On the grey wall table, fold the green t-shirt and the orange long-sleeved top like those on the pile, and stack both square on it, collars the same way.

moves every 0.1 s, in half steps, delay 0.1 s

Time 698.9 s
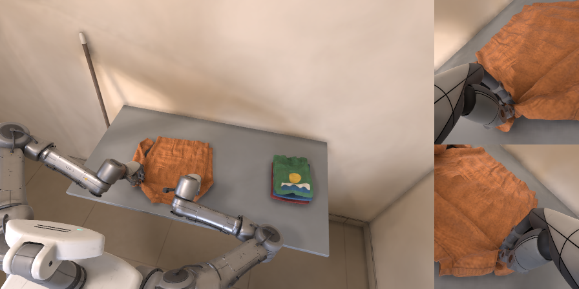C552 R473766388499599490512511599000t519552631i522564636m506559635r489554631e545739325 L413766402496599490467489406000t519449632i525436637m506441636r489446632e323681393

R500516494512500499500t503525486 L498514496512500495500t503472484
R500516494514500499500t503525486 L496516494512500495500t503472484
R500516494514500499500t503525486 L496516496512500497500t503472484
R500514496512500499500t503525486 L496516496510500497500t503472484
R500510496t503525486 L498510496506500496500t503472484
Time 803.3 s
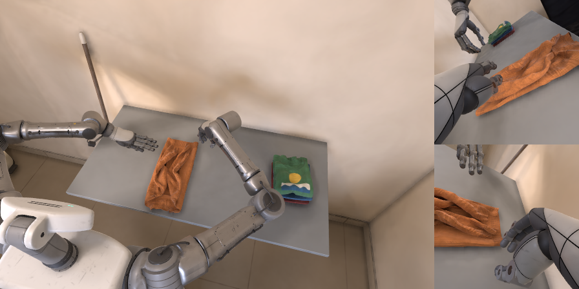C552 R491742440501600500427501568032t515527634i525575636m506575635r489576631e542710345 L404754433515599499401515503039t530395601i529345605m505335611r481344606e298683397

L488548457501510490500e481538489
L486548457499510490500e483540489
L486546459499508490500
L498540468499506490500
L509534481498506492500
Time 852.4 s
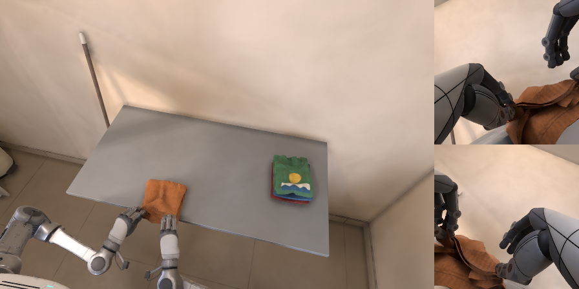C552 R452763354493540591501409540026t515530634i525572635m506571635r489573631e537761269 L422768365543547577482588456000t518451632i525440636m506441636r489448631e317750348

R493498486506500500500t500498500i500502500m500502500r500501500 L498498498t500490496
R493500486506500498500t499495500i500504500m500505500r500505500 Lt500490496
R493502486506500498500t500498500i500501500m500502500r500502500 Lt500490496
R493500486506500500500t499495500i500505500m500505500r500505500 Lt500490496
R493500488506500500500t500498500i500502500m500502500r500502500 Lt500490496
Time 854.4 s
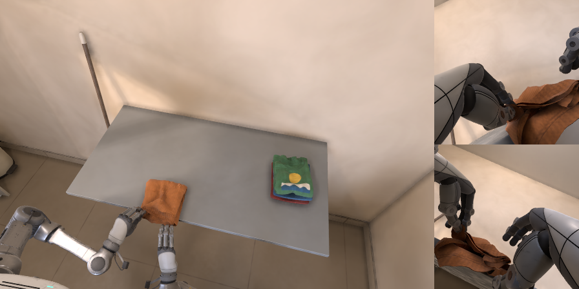C552 R449775347495518598501402518064t512511634i525591635m507591635r488591631e531768266 L422768364543547577482588456000t518451632i525440636m506441636r489448631e317750348

R503522514t499493500i500507500m500506500r500506500 Lt500490496
R502510508t498490500i500510500m500510500r500510500 Lt500490496
Rt498489500i500510500m500511500r500511500 Lt500489496
Rt498489500i500507501m500511500r500510500 Lt500489496
Rt499491499i500509500m500510500r500509500 Lt500489496
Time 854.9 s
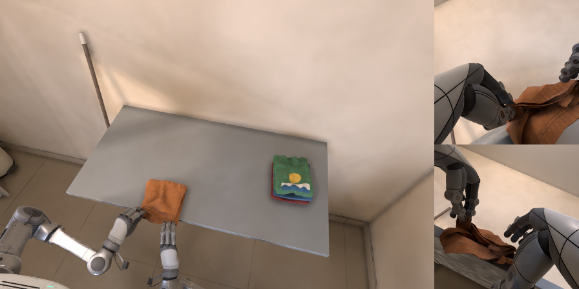C552 R450780351495518598501402518089t510498634i525604635m507604635r488604631e529769268 L422768364543547577482588456000t518451632i525440636m506441636r489448631e317750348

Rr500506500 Lt500490496
Lt500490496
R501500510t500499500 Lt500490495
R505500524500502498500 Lt500490496
R506498532 Lt500489496
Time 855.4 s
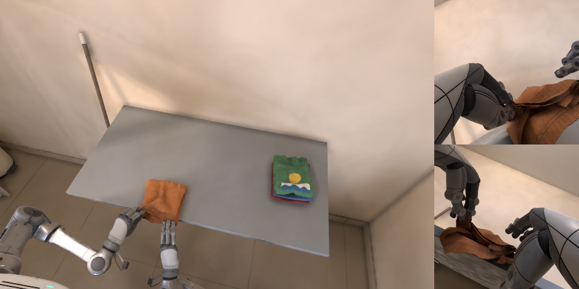C552 R450780352495518598501402518104t509491633i525611635m507612635r488611631e529769269 L422768364543547577482588456000t518451632i525440636m506441636r489448631e317750348

R506498532500502500500 Lt501489496
R504496528 Lt501489496
R505494524500502500500 Lt501489496
R505492520 Lt501489495
R505492520t500503500i500498500m500499500r500499500 Lt501489495
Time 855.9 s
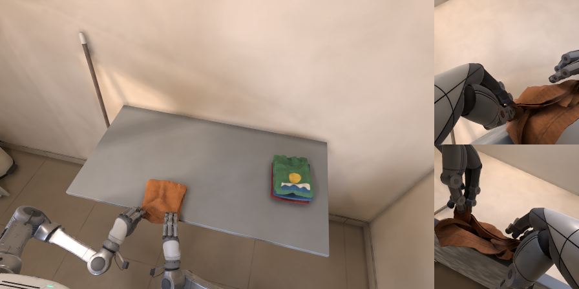C552 R452779360497518598501402518104t509491633i525611635m507612635r488611631e529768273 L422768364543547577482588456000t518451633i525440636m506441636r489448631e317750348

R503492512t500503501r500498500 Lt501489495
R502492504t500509502i500496501m500498500r500495500 Lt501489496
R500492496t500503500i500498500m500498500r500498500 Lt501489496
R498492496498500500500t501503500i500496500m500495500r500496500 Lt501489496
R498492496t500500499i500497500m500495500r500495500 Lt501489496
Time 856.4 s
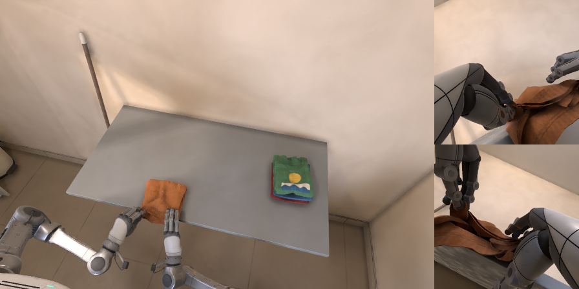C552 R453778363497518598501402518095t510498635i525607636m507610635r488608631e529767274 L422768364543547577482588456000t518451633i525440636m506441635r489448631e317750348

R500492496t500503500i500496500m500495500 Lt501489495
R500494496i500496500m500495500r500495500 Lt501489496
R498492496t501504500m500495500r500495500 Lt501489495
R498492496498500500500i500496500m500495500r500495500 Lt501489496
R498492496t501503500i500496500m500495500r500495500 Lt501489495
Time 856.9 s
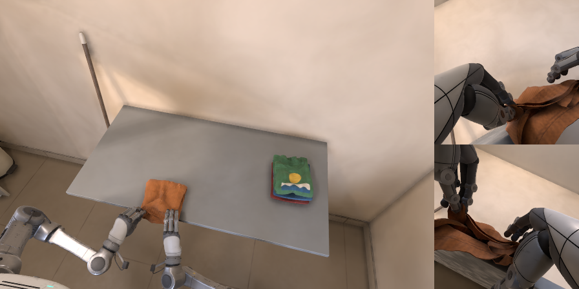C552 R453776362497519598501402519085t510500634i525601636m507602635r488601631e530767274 L422768364543547577482588456000t518451633i525440636m506441635r489448631e317750348

R500494496t501503500i500496500m500495500r500495500 Lt501489496
R500494496500500500500t501503500i500496500m500495500r500496500e504494506 Lt501489495
R500494496498500500500t501504500i500496500m500495500r500496500 Lt501489496
R498492496t501504500i500496500m500495500r500496500 Lt501489495
Rt501504500i500496500m500495500r500495500 Lt501489496
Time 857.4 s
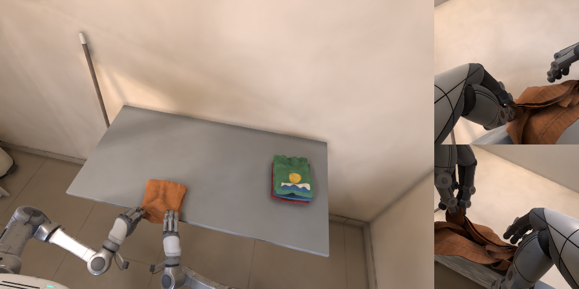C552 R453775362497521598500402521073t511505634i525595636m507595635r488594631e530766274 L422768364543547577482588456000t518452633i525440636m506441635r489448631e317750348

R498494496t501505500i500496500m500495500r500495500 Lt501489496
R498496496498500500500i500496500m500495500r500495500 Lt501488496
R500496496t501505500i500496500m500495500r500496500 Lt501488496
R500494496t501504500i500496500m500495500r500496500 Lt501488495
R498494496t501505500i500495500m500495500r500496500 Lt501488495
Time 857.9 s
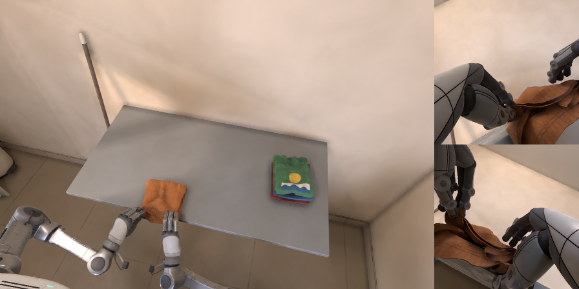C552 R453774361497522597500403522059t512512634i525588636m506586635r489586631e531766273 L422768364543547577482588456000t518452633i525440636m506441635r489448631e317750348

R498494496498500502500t501504500i500495500m500495500r500495500 Lt501488495
R498494496t501505500i500495500m500496500r500496500 Lt501488495
Rt501504500i500494500m500495500r500495500 Lt501488495
Rt501505500i500494500m500496500r500496500 Lt501488495
R500500498498500500500i500494500m500495500r500495500 Lt501488495
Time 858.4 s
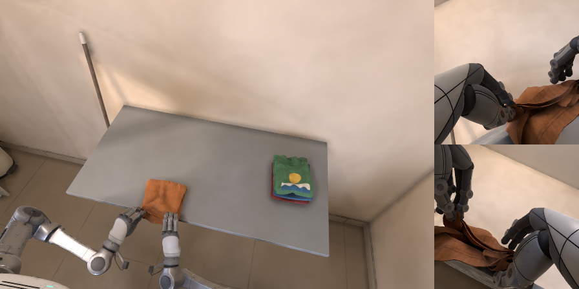C552 R452773360497523597501403523046t513519634i525581636m506580635r489580631e531766273 L422768364543547577482588456000t518452633i525440636m506441635r489448631e317750348

Rt501505500i500495500m500496500r500496500 Lt501488495
R500500496498500500500i500495500m500495500r500496500 Lt501488495
R498498496498500500500t501505500i500495500m500496500r500496500 Lt501488495
R498498498498500500500i500495500m500496500r500495500 Lt501488496
R498500498498500500500t501505500i500496500m500496500 Lt501488496
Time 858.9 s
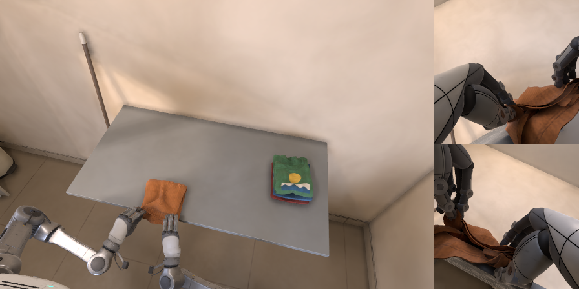C552 R452773360497525597501403525031t514525634i525572636m506572635r489573631e531766272 L422768364543547577482588456000t518452633i525440636m506441635r489448631e317750348

R500500498498500500500i500495500m500495500r500496500 Lt501488495
R500500496498500500500t501505500i500496500r500496500 Lt501488495
R500500496i500495500m500495500r500495500 Lt501488495
R498502496t501505500i500496500m500496500r500495500 Lt501488495
R498502498498500500500i500495500m500495500r500495500 Lt501488495
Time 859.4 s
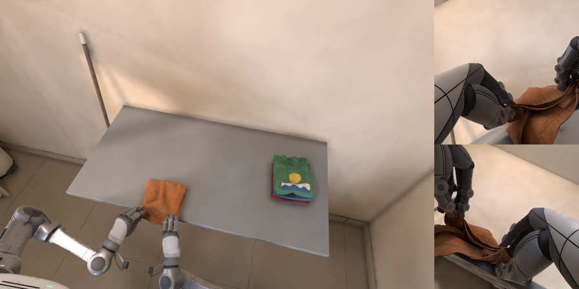C552 R452774360497527596501404527018t515531634i525565636m506566636r489566631e532766272 L422768364543547577482588456000t518452633i525440636m506441635r489448631e317750348

R500502498t501504500i500496499m500495499r500496500 Lt501488495
R500500496t501504500i500493499m500494499r500495500 Lt501488495
R500500496t501504500i500493499m500494499r500495500 Lt501488495
Rt501504500i500495500m500495500r500495500 Lt501488495
Rt501505500i500495500m500494500r500494500 Lt501488495
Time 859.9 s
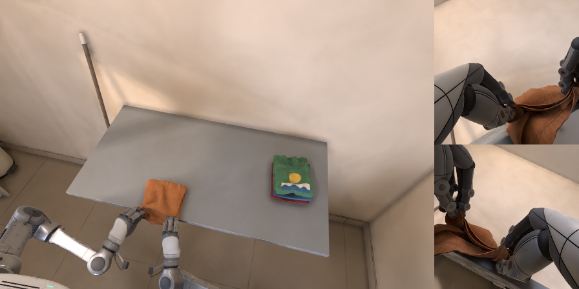C552 R452774359497528596501404528008t516535634i525559636m506561636r489559632e532766271 L422768364543547577482588456000t518452633i525440636m506441635r489448631e317750348

Rt501506500i499494499m500493499r500494500 Lt501488495
Rt501507500i499493499m500492499 Lt501488495
Rt501511497i498493498m500494497 Lt501488496
Rt503526491i496484494m499489495r500498499 Lt501488496
Rt505539482i494477490m498484492 Lt501488495
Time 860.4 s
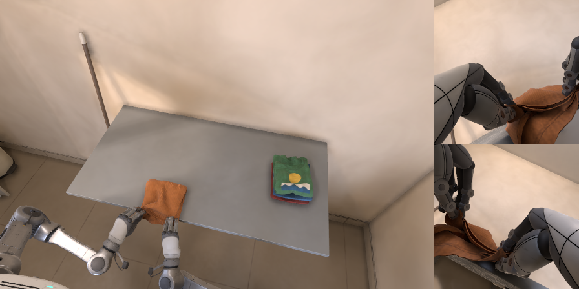C552 R452774359497527596501404528005t516536636i526556636m507558638r489553632e532766271 L422768364543547577482588456000t518452633i525440636m506441635r489448631e317750348

Rt506541480i493476488m498483491 Lt501488495
R498502498498500500500t505541480 Lt501488495
Rt505541480 Lt501488495
Rt505540481 Lt501488495
Rt505540481 Lt501488495
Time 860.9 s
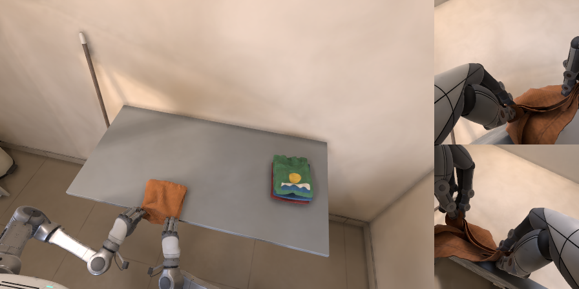C552 R452774359497528596501404528003t516539635i527556636m503558638r489552632e532766271 L422768364543547577482588456000t518452633i525440636m506441635r489448631e317750348

Rt505540481 Lt501488495
Rt505540481 Lt501488495
Rt505540481 Lt501488495
Rt505540481 Lt501488495
Rt505539481 Lt501488496
Rt505539481 L498502492502500498500t501488496
Rt505539481 L497506488504500498500t501488496
Rt505539481 L497504490t500493497i498509497m500504499r500497500
Rt505539481 L498496496502500500500t499501499i499505498m501502499r500495500
Rt505539481 L500492500502500498500t498509501i499498499m501496500r500492500
Rt505539481 L500492500t499506501i500500499m500499499
